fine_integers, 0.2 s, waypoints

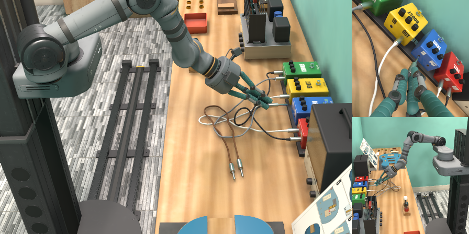R 671 12 59, 78 1 -62, 62 -1 78, 9. Base. Camera 497 -1173 884, -7 80 -59, 100 4 -6
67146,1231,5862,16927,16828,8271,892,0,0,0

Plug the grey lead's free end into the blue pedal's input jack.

67345,1366,4630,17006,16584,8267,0,4,-37,0
